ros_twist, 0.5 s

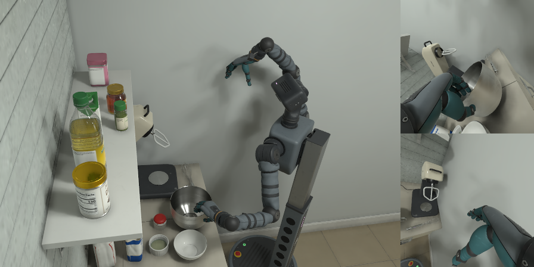R 319 54 641, 0 0 -100, 100 0 0, 96, tips 15 -12 123, 21 106 124, 4 106 125, -13 107 122, -28 104 102. L 211 449 145, 50 -1 -87, -76 47 -44, 31, tips 15 -24 124, 21 -70 126, 4 -70 125, -12 -70 122, -27 -72 109. Camera -338 1407 1422, 43 -68 -59, -82 -56 6

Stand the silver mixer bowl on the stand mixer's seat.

right_twist: {linear: {x: 0.000, y: 0.000, z: 0.000}, angular: {x: 0.00, y: 0.00, z: 0.00}}
right_gripper: {position: 0.096}
right_thumb: {thumb_x: 0.000, thumb_y: 0.000, thumb_z: 0.000}
right_index: {index_x: 0.000, index_y: 0.000, index_z: 0.000}
right_middle: {middle_x: 0.000, middle_y: 0.000, middle_z: 0.000}
right_ring: {ring_x: 0.000, ring_y: 0.000, ring_z: 0.000}
right_little: {little_x: 0.000, little_y: 0.000, little_z: 0.000}
left_twist: {linear: {x: -0.001, y: 0.000, z: -0.066}, angular: {x: 0.00, y: 0.00, z: 0.00}}
left_gripper: {position: 0.018}
left_thumb: {thumb_x: 0.000, thumb_y: -0.019, thumb_z: -0.002}
left_index: {index_x: 0.000, index_y: 0.017, index_z: -0.002}
left_middle: {middle_x: 0.000, middle_y: 0.012, middle_z: 0.000}
left_ring: {ring_x: 0.000, ring_y: 0.015, ring_z: 0.000}
left_little: {little_x: 0.000, little_y: 0.015, little_z: 0.000}
